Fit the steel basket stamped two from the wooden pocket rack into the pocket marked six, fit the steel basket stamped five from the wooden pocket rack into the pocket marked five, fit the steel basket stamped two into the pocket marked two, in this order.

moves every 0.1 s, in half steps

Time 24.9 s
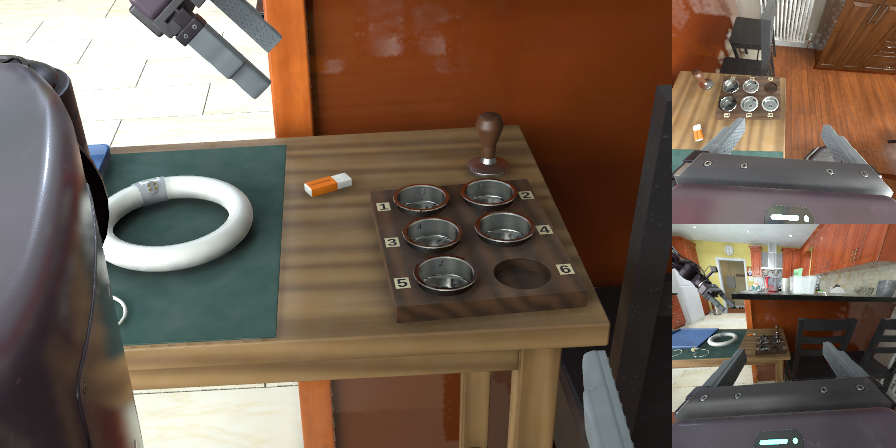C530 R541566333509507599599488492110e497619238 L481573450568573497497498400110e377560419

R499498498 L499498498500500500476
L503504500500498500500
L511514501498494501500
R497500497 L524530503500486503500
L538548507500478506500
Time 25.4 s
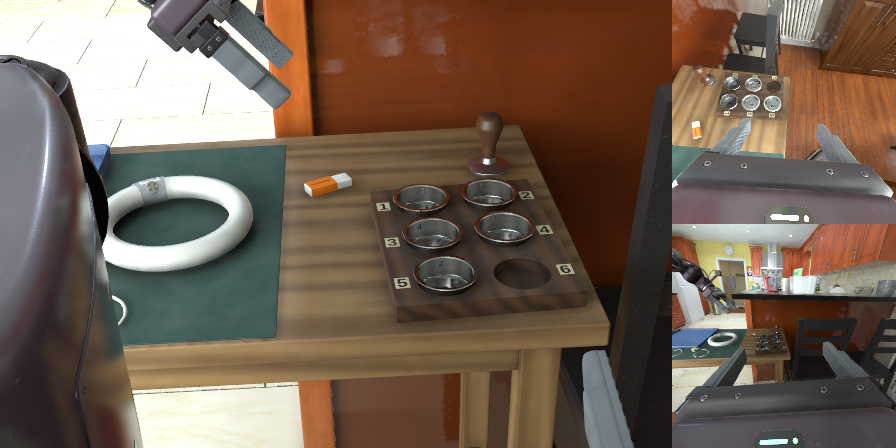C530 R541566333509507599599488492110e497619238 L485579451567574501505497400087e378560421

L550562509498472507500
L559570513499468508500
L561574513499464508500
L561576513497464508500
L561576513497464508500e568484573
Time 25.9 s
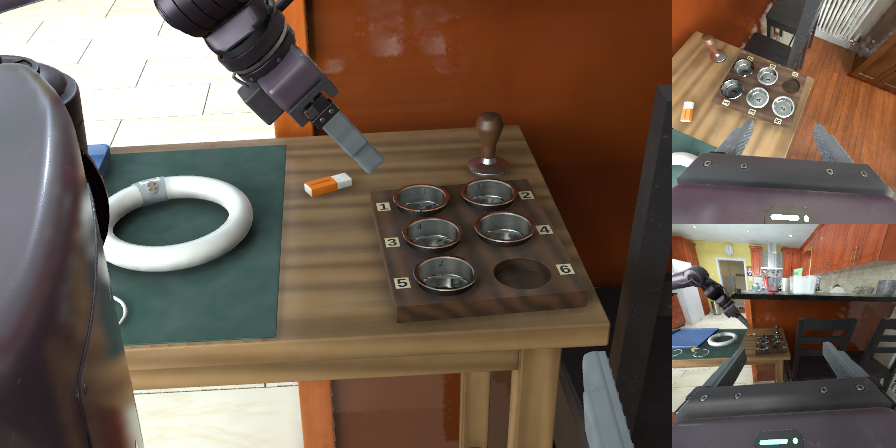C530 R541566333509507599599488492110e497619238 L500597455558580517532496406086e388556434

L560576514499464508500e586488576
L561576513499464508500e605494576
L560578512499464508500e615504570
L554574511499466508500
L550564509499470508500
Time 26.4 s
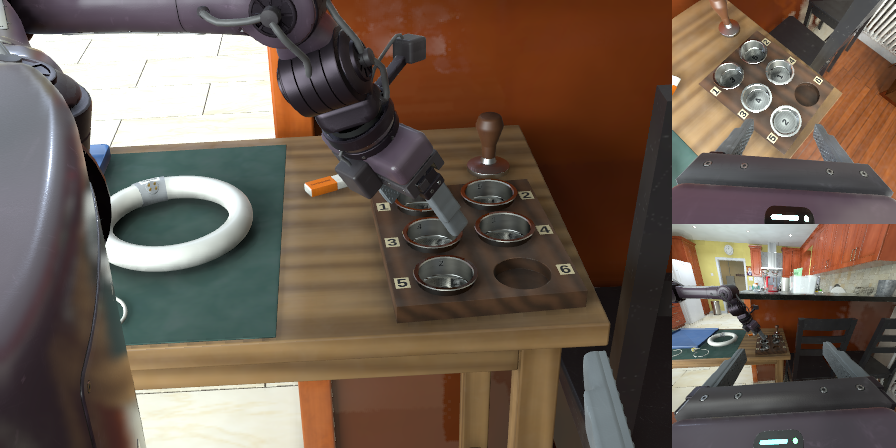C530 R541566333509507599599488492110e497619238 L517618459543584532562498421086e415556453

L538548507500478506500
L524532503500484503500
L511516501
L502504499501498502500
L499498498
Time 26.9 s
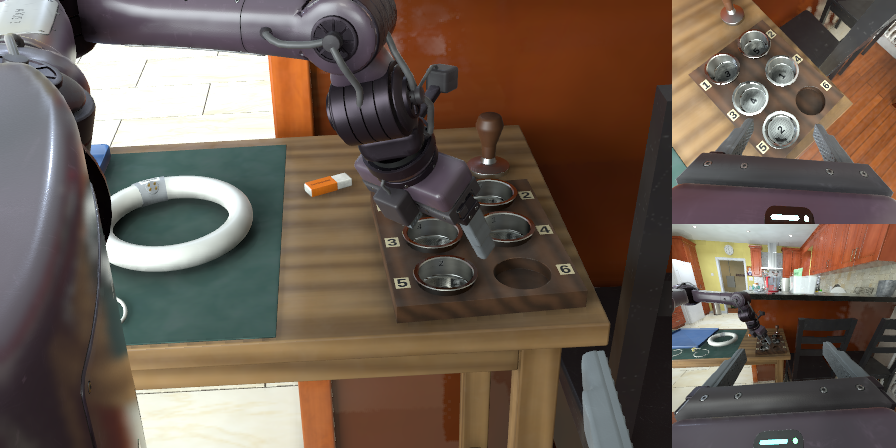C530 R540566333509507599599488492110e497619238 L523627460535586537571500430086e429559457

hold
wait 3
L497496497
hold
hold
hold
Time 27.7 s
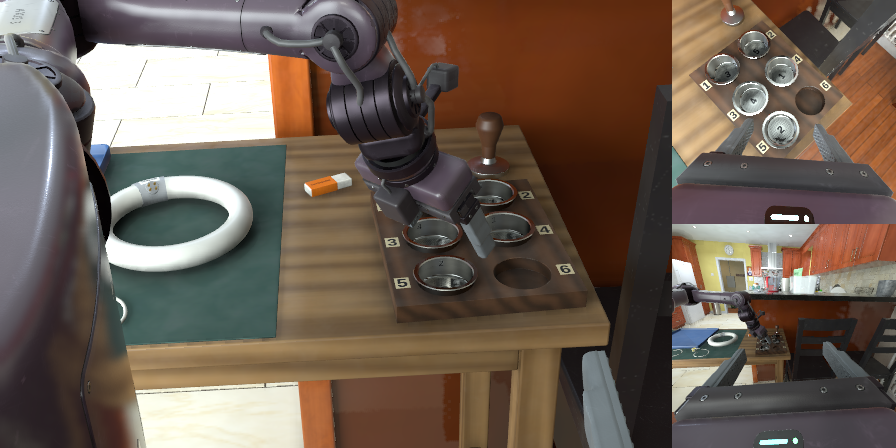C530 R541566333509507599599488492110e497619238 L523626460536586537571500430086e429559457

L499504498
L498514501
L498530504
L497540505
L497540503
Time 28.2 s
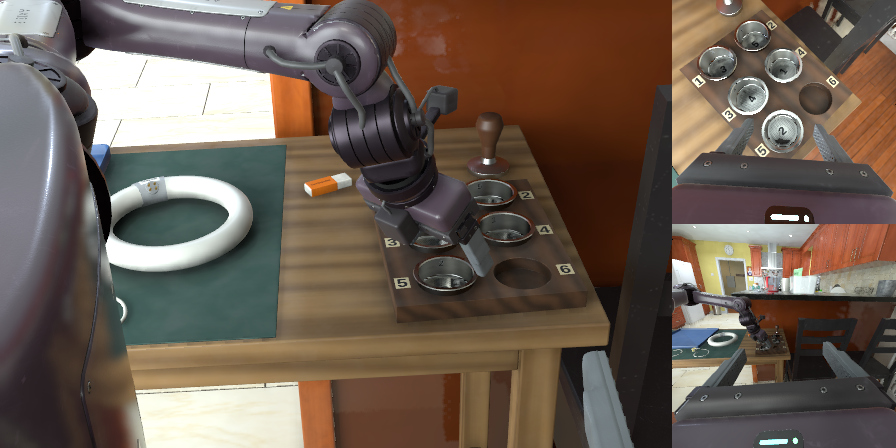C530 R541566333509507599599488492110e497619238 L523634462535586537571500430086e429559457

L498532501
L500522500
L499514498
L497508497
hold
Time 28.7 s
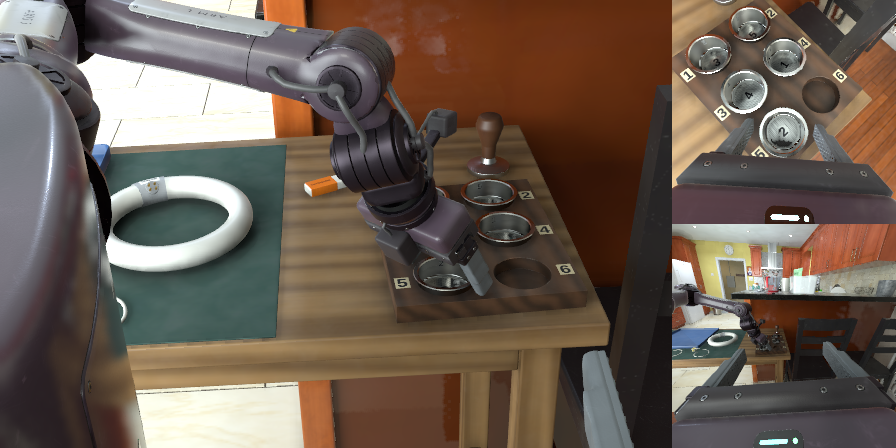C530 R541566333509507599599488492110e497619238 L523639462535586537571500430086e429560457

hold
L499496498500500500475
hold
hold
hold
hold
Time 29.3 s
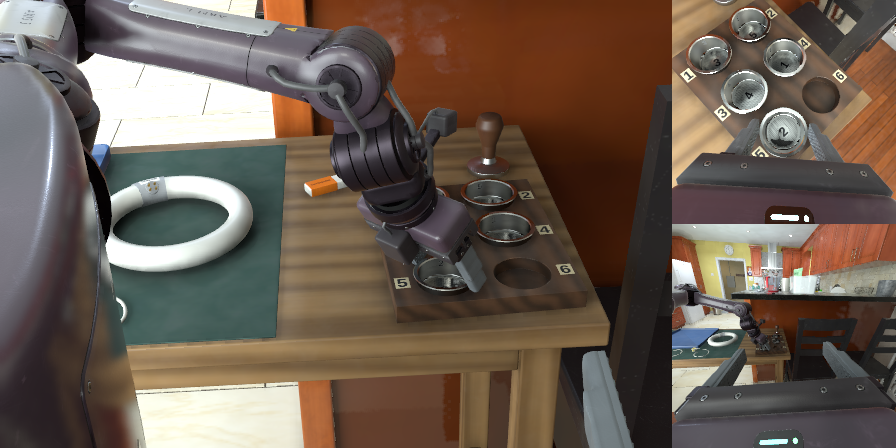C530 R541566333509507599599488492110e497619238 L523639462535586537571500430069e429560457

hold
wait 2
L499492498500500500490
L499486498
L499474498
L500464497
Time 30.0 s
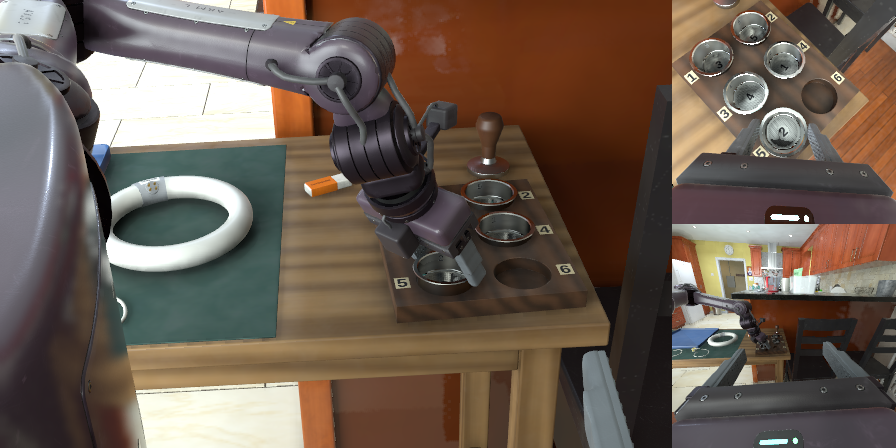C530 R541566333509507599599488492110e497619238 L524636462535586536571500430068e429560457

L511458498
L528460499
L555474503
L576490503
L576500503
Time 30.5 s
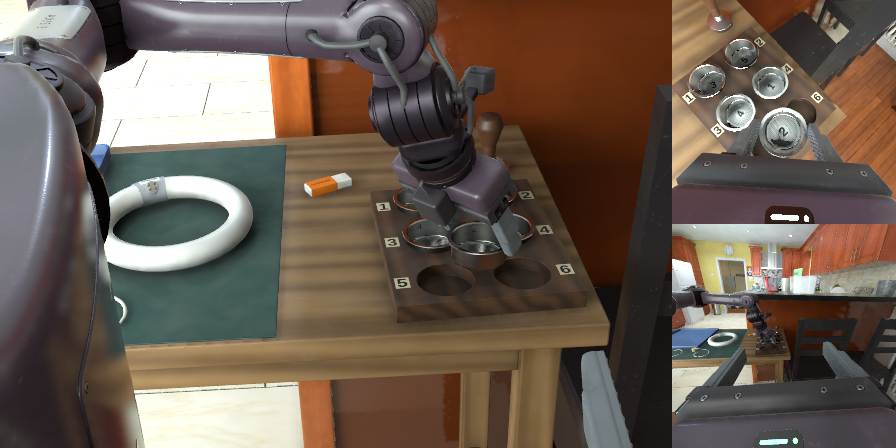C530 R541566333509507599599488492110e497619238 L535629463535586536571500430068e440563459

L562502502
L534508500
L514512498
hold
L500500500
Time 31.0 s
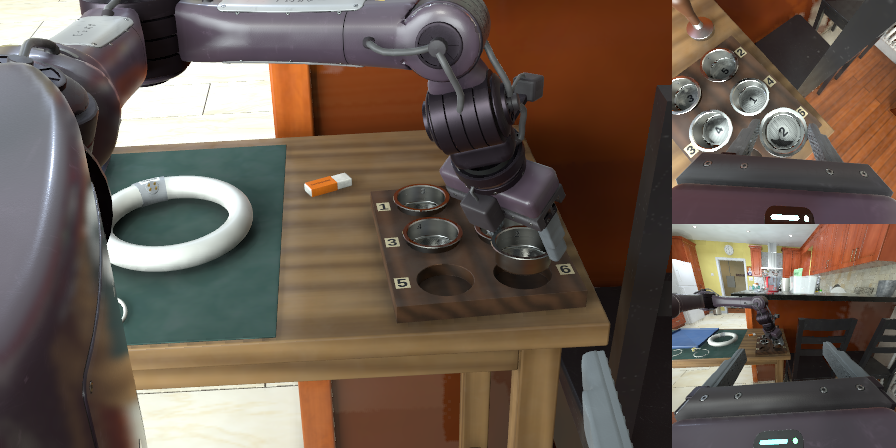C530 R540566333509507599599488492110e497619238 L545631463535586537571501430068e449566458

hold
hold
L500506497
L500512497
L497516497
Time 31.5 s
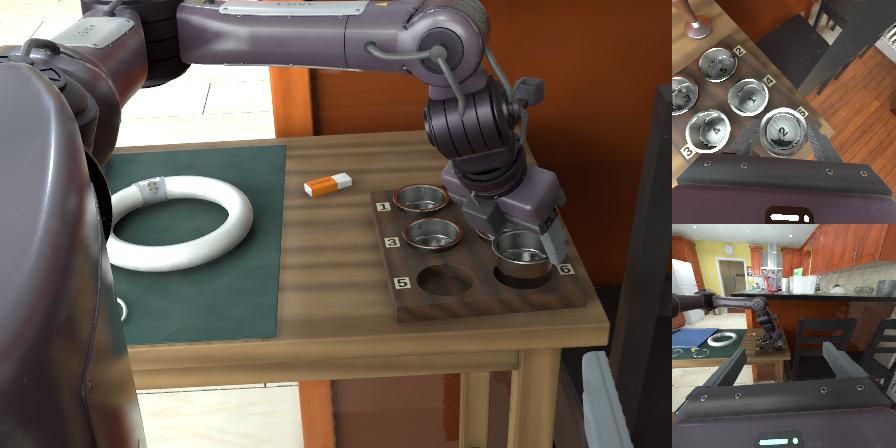C530 R541566333509507599599488492110e497619238 L545633463535586537571500430068e449566458

L497516497
L499516498
L499516498
L499516498
L496512498
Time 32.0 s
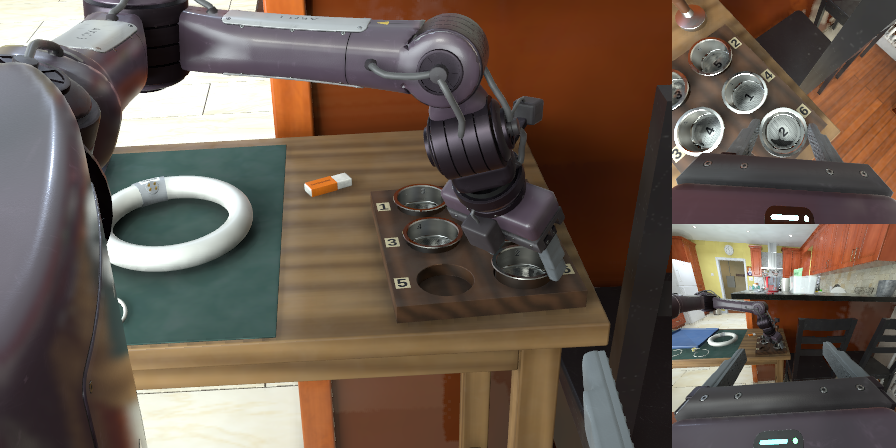C530 R541566333509507599599488492110e497619238 L545638463535586537571500430068e449567458

L497506497
L499500498
hold
hold
L499500498500500500517
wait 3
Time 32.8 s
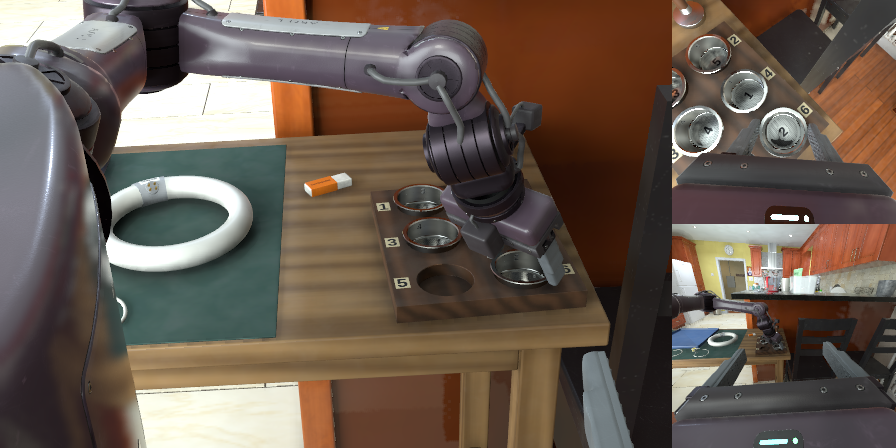C530 R541566333509507599599488492110e497619238 L545639463535586537571500430071e449567458

hold
hold
L499496498
hold
hold
hold
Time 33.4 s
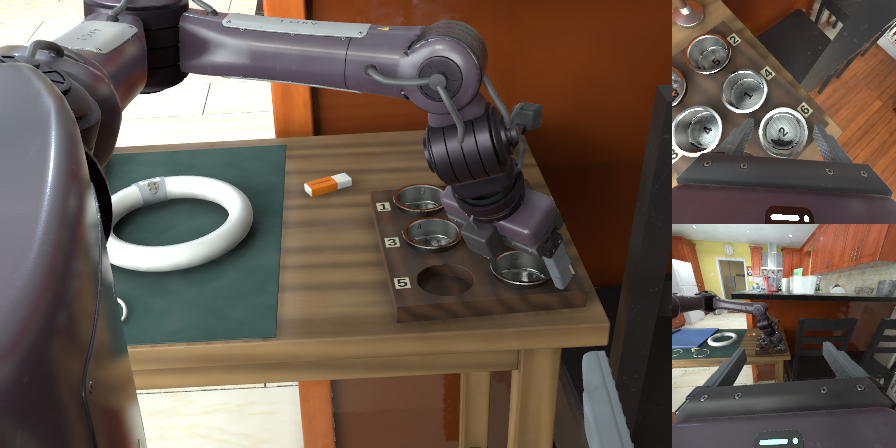C530 R541566333509507599599488492110e497619238 L545639463535586536571500430085e449567458

L499484498
L498468501
L497456521
L495452546500498500500
L494466576500496497500
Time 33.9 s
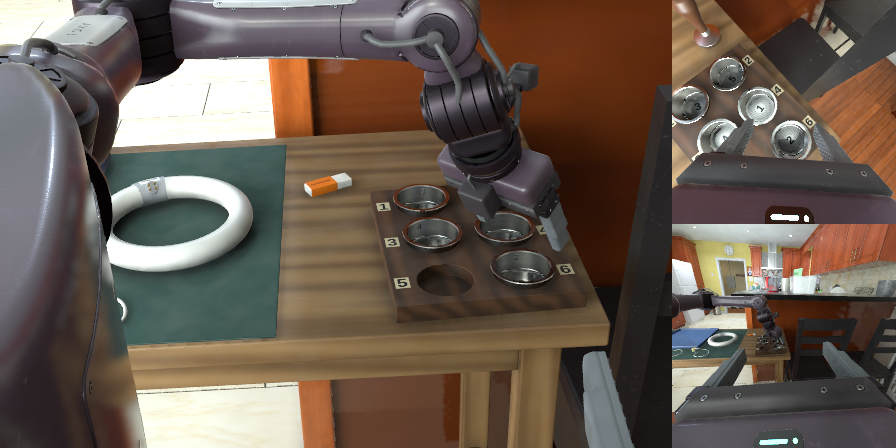C530 R541566333509507599599488492110e497619238 L544630471535586537572500431085e448565458

L491488597502496499500
L489498607502496499500
L492498604502496499500
L491498597502496499500e503494503
L492500583
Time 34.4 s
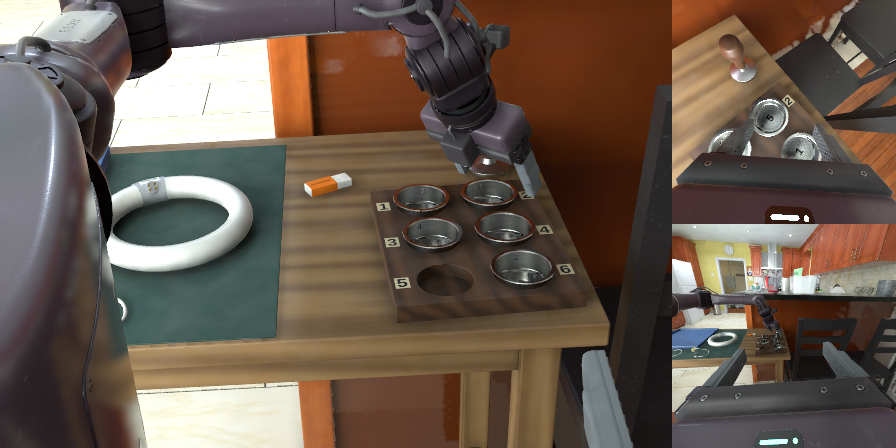C530 R541566333509507599599488492110e497619238 L542630497535586538574500433085e445564459

L494502558503498497500
L496510530
L498506513
hold
hold
hold
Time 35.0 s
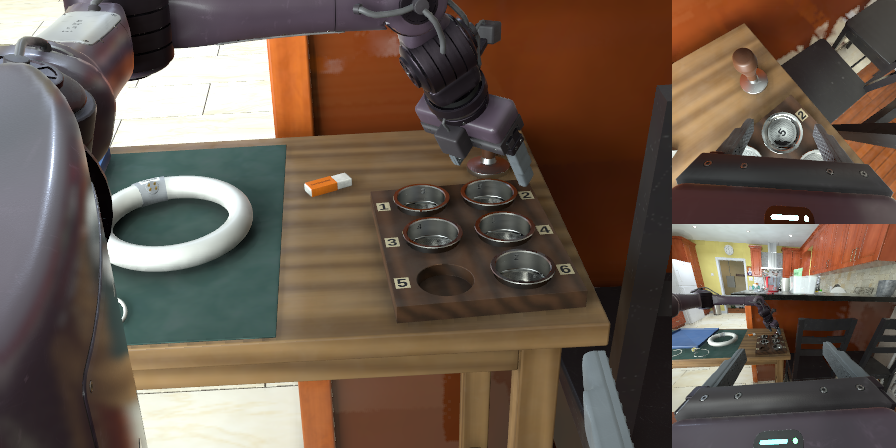C530 R541566333509507599599488492110e497619238 L542631506535585540575500434085e445564459

hold
L499506498
L499516498
L499524498
L499528498
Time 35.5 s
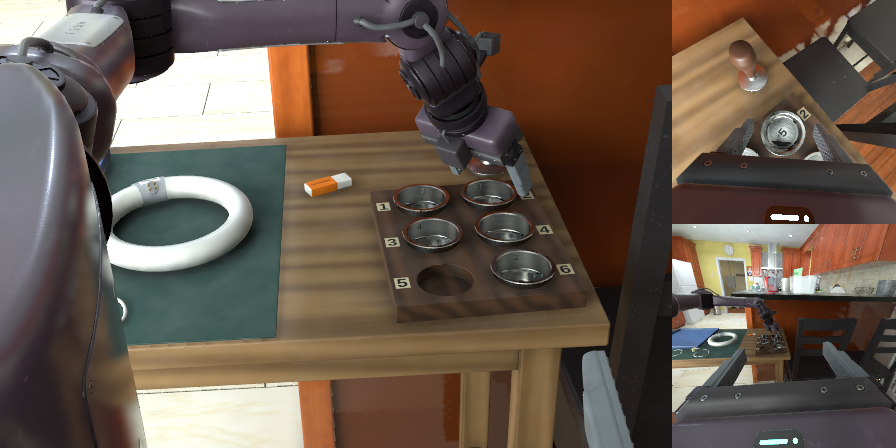C530 R541566333509507599599488492110e497619238 L542635506535585540575500434085e446565459

L499524498
L499514498
L497506497
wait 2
L499498498500500500476
hold
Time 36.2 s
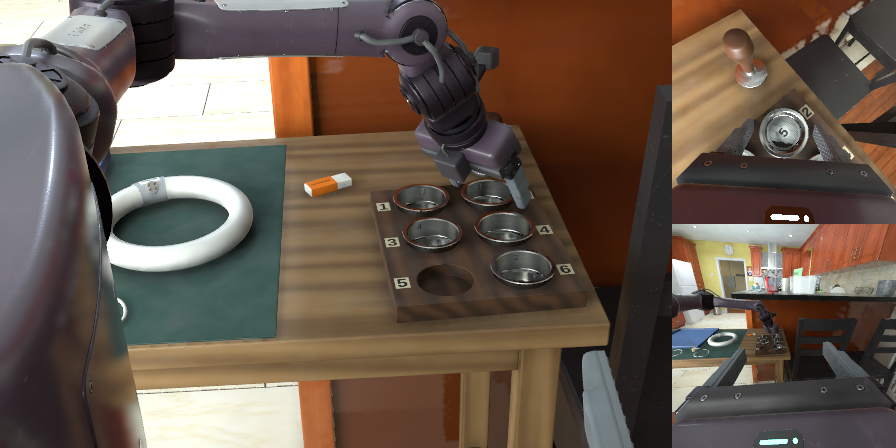C530 R541566333509507599599488492110e497619238 L542639506535585540575500434085e446566458

hold
hold
hold
hold
hold
hold
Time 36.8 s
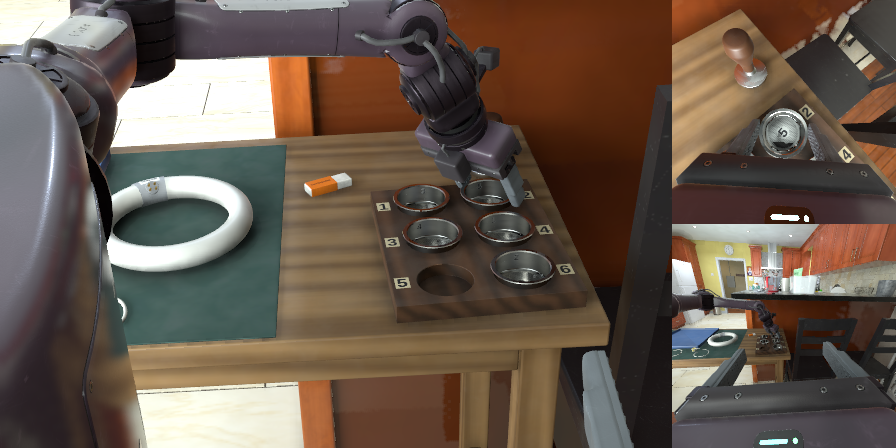C530 R541566333509507599599488492110e497619238 L542639506535585540575500434069e446566458

L500490497500500500490
L500484497
L497474497
L496464495
L492456481
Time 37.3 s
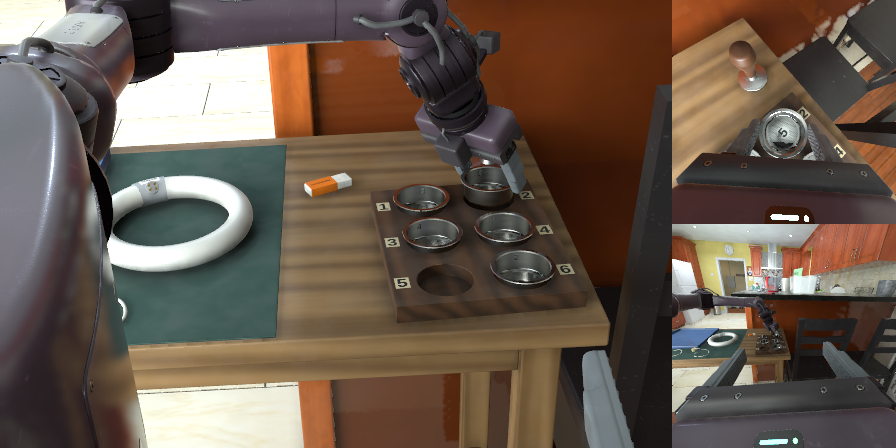C530 R541566333509507599599488492110e497619238 L542633505535585540575500434069e446565459

L484458463
L472474440
L465488417
L460496408
L460498408
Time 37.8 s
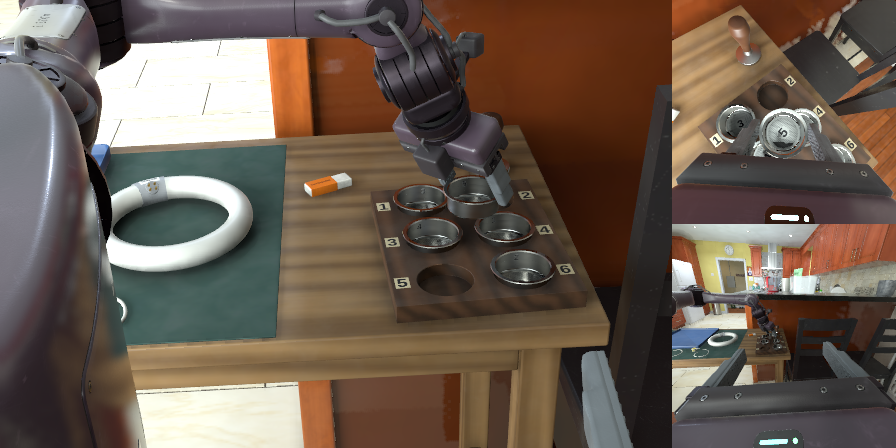C530 R541566333509507599599488492110e497619238 L533628486535585540575500434069e436561458

L459500406
L460500408
L465502417
L470506428
L480512452
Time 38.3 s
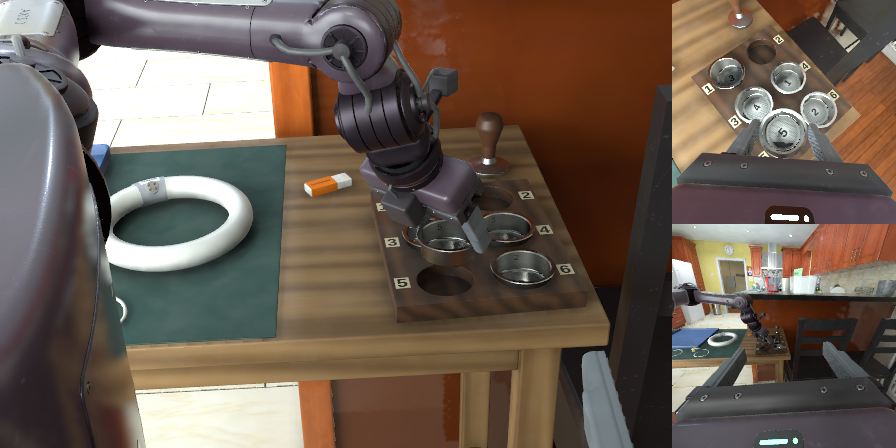C530 R541566333509507599599488492110e497619238 L524630464535585540575500434069e430560458

L489514475
L495510491
hold
hold
hold
L499506498
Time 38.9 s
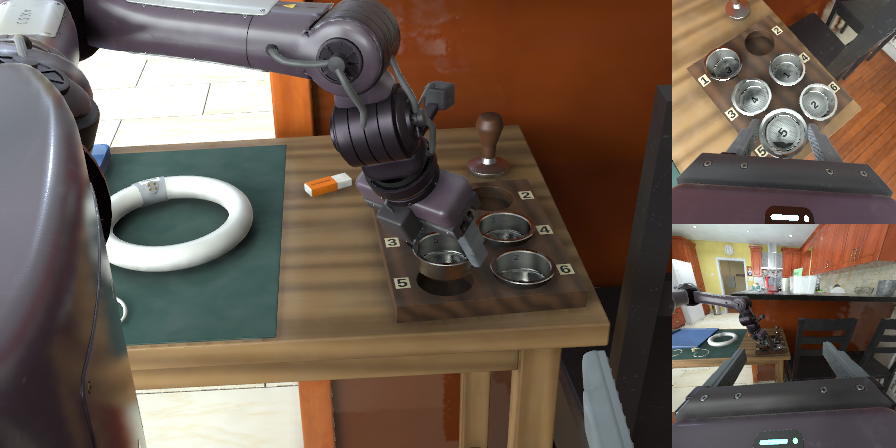C530 R541566333509507599599488492110e497619238 L524631462535585540575500434069e430560458

L499514498
L499516498
L500516497
L499516498
L499516498
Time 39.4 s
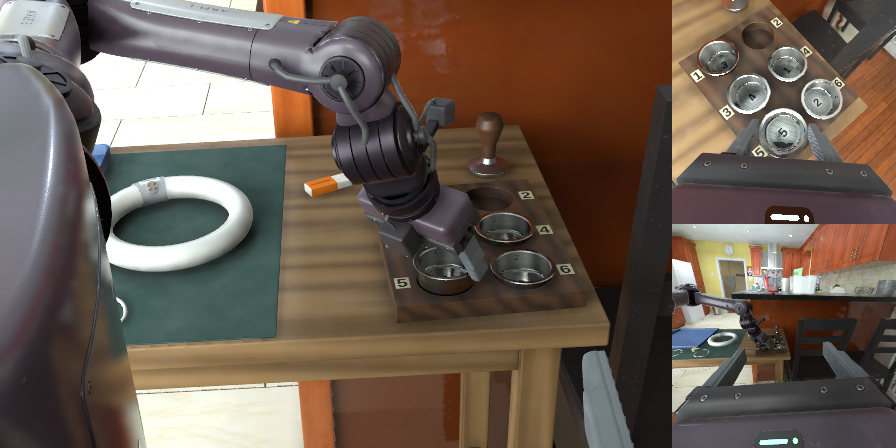C530 R541566333509507599599488492110e497619238 L524636462535585540575500434069e430560458

L497516497
L497512497
L499506498
hold
hold
L499500498500500500517
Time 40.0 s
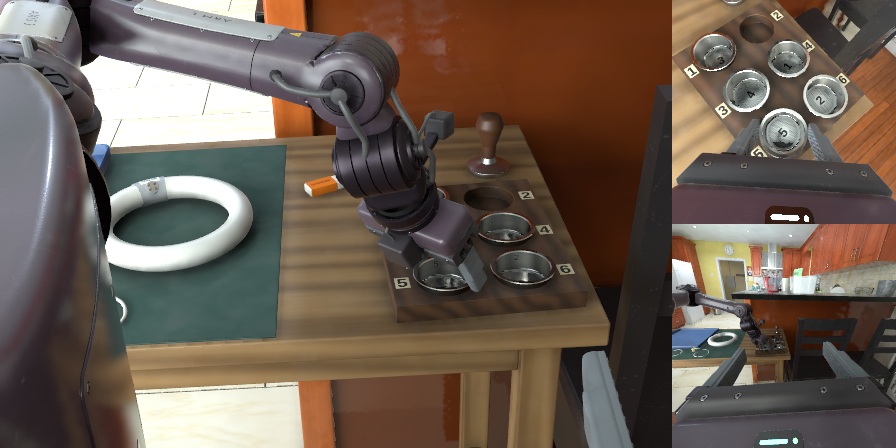C530 R541566333509507599599488492110e497619238 L524639462535585540575500434069e431560458

hold
hold
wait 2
L499496498
hold
hold
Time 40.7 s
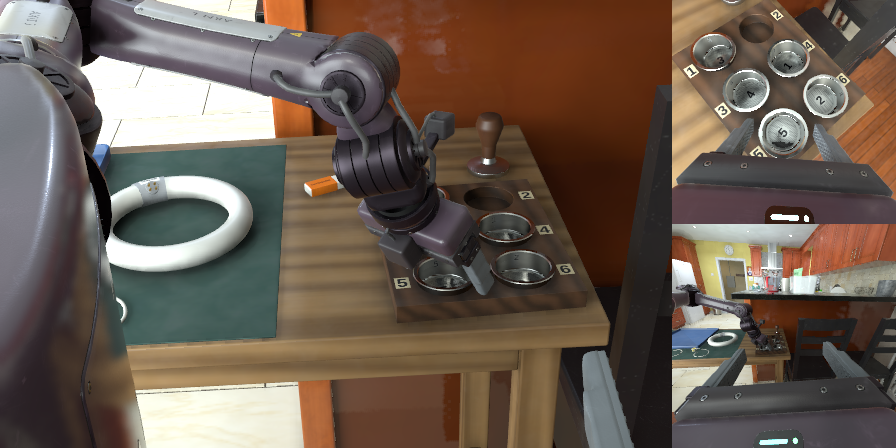C530 R541566333509507599599488492110e497619238 L524639462535585540575500434086e431560458

hold
L499488498
L500476497
L507460499
L520452499
L550462499502502499500
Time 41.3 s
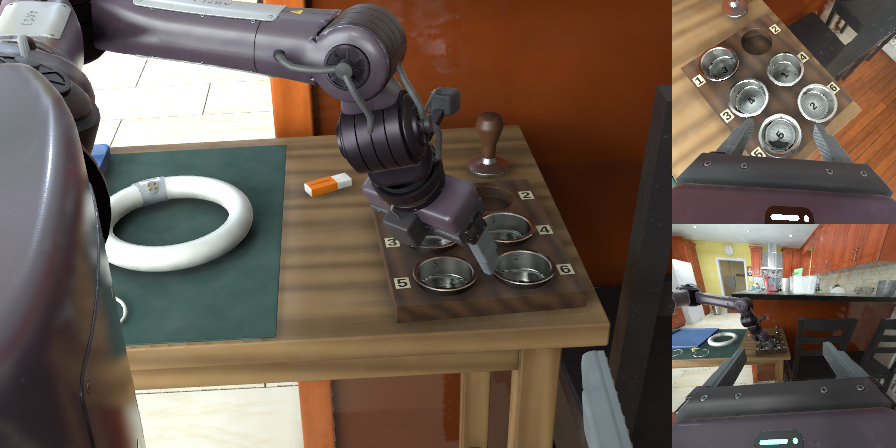C530 R540566333509507599599488492110e497619238 L526632462535585540575500434086e432561458

L574480503
L576492503e576520503
L565500502502502499500e562510499
L541504502
L518506500
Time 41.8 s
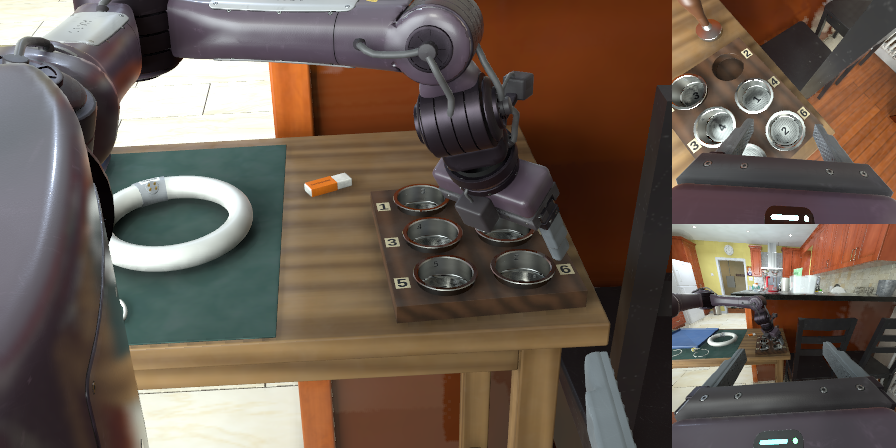C530 R541566333509507599599489492110e497619238 L544630463536584540574500432086e448565458

L506504498
L500502497
hold
hold
L499506498
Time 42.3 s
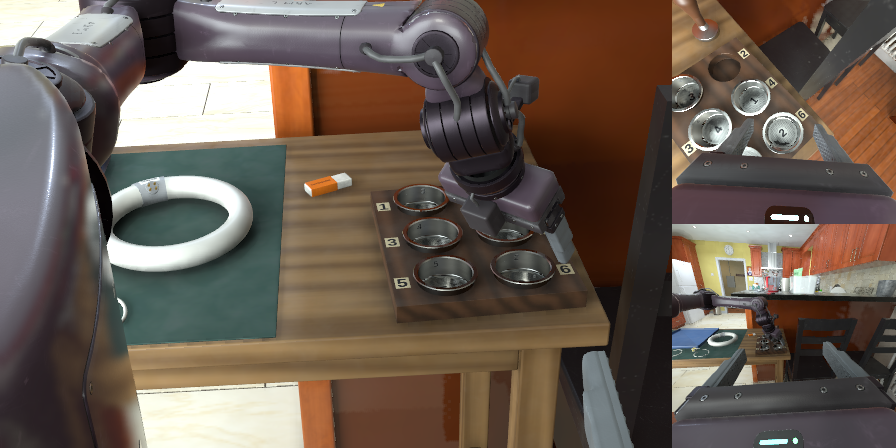C530 R541566333509507599599488492110e497619238 L545631463537584540574500432086e449565458

L499514498
L499524498
L499528498
L500524497
L499516498
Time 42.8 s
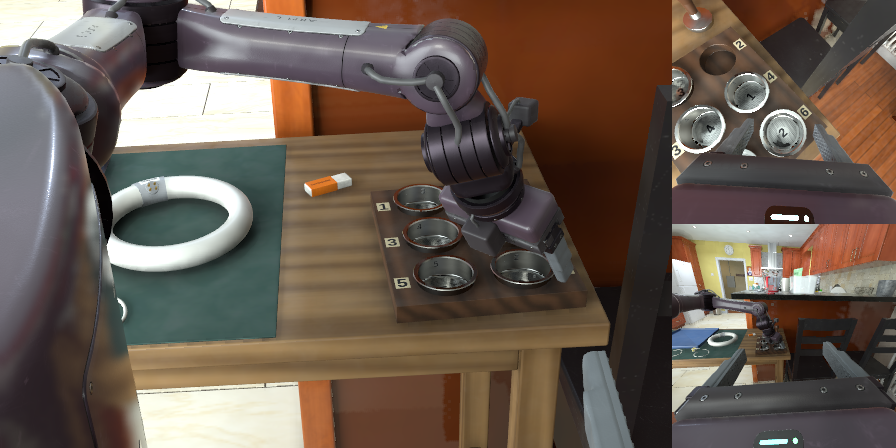C530 R541566333509507599599488492110e497619238 L545638463536584540574500432086e449566458

L499506498
hold
L499498498
L499498498500500500475
hold
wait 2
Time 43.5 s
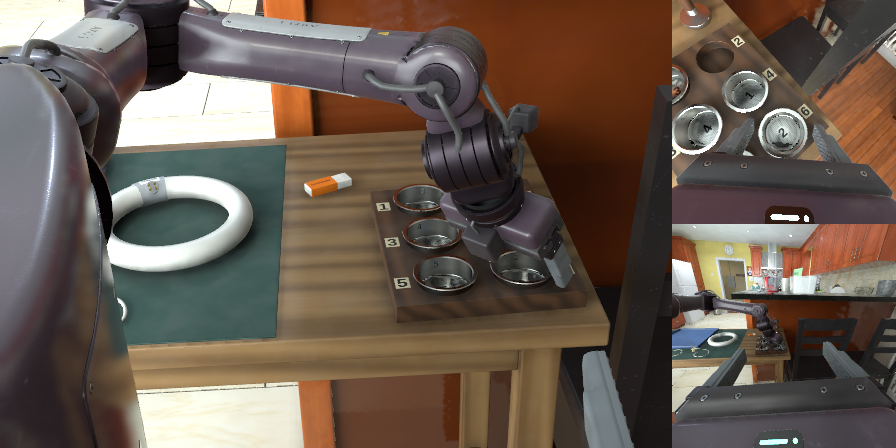C530 R541566333509507599599488492110e497619238 L545639463536584540574500432077e449567458

hold
hold
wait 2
L499492498500500500490
L499484498
L499474498
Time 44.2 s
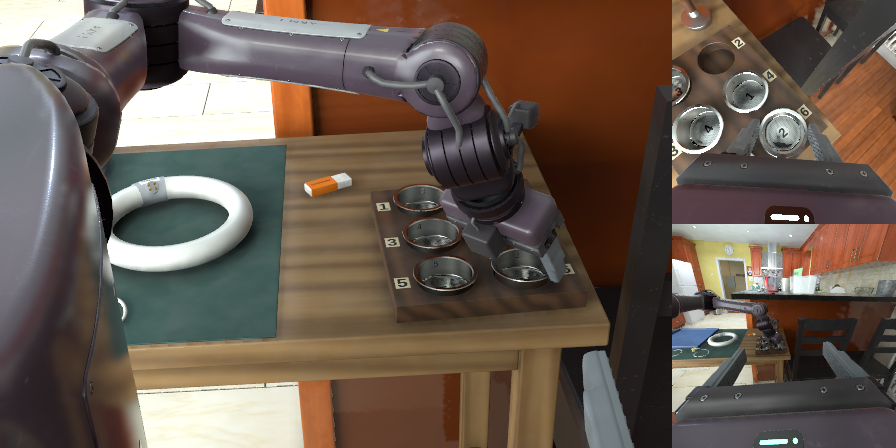C530 R541566333509507599599488492110e497619238 L545638463536584540574500432068e449566458

L497464500
L496458511
L496460530
L496472556
L493488580
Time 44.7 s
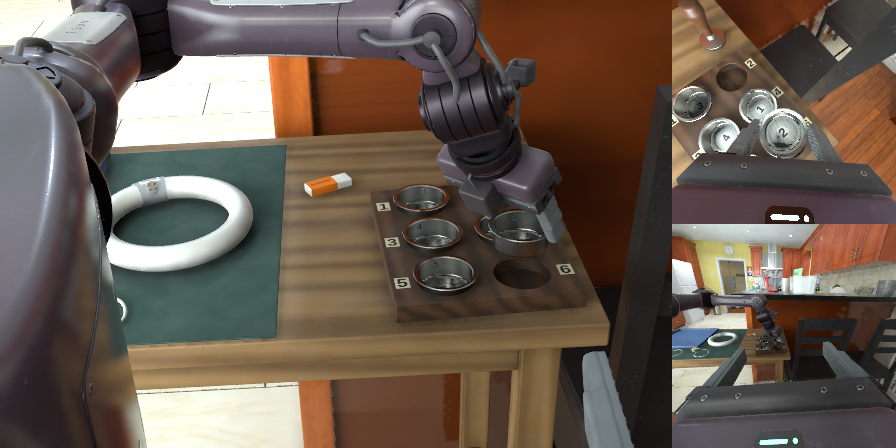C530 R541566333509507599599488492110e497619238 L545629468536584540574500432068e447564459

L492496589502500499500
L492498589
L493498590
L493496587
L491498576
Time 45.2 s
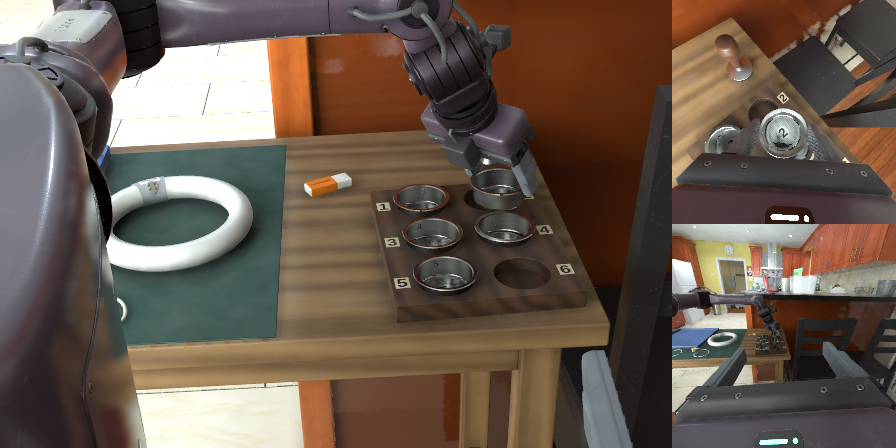C530 R541566333509507599599488492110e497619238 L543629496537584540574500432068e443564459

L493502562
L496508538
L497512518
L498508504
hold
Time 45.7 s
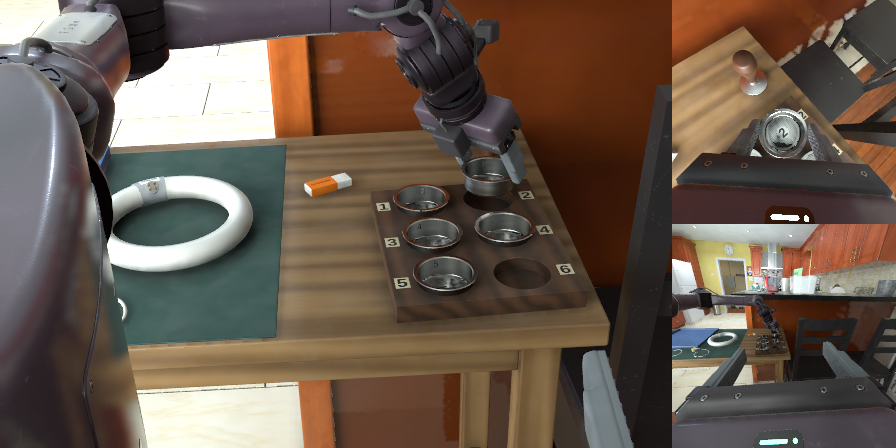C530 R541566333509507599599488492110e497619238 L542631506537584540574500432068e444564459

hold
hold
L499504498
L499512498
L499516498
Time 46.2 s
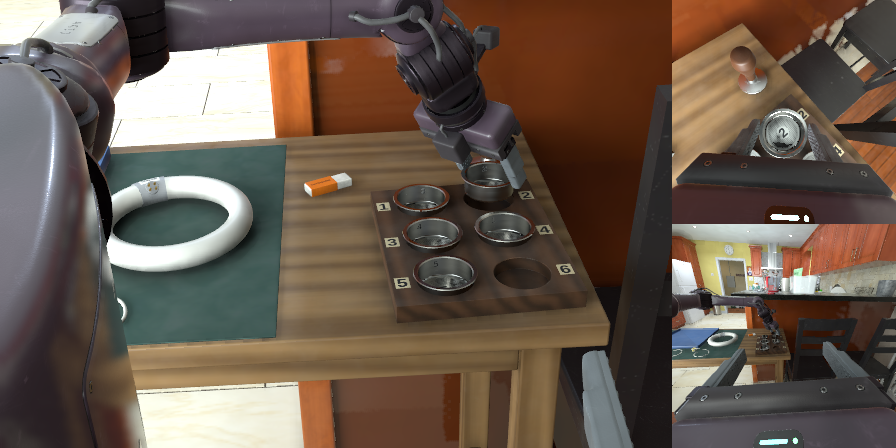C530 R541566333509507599599488492110e497619238 L542633506537584540574500432068e444565459

L499516498
L499516498
L500516497
L497514497
L497512497
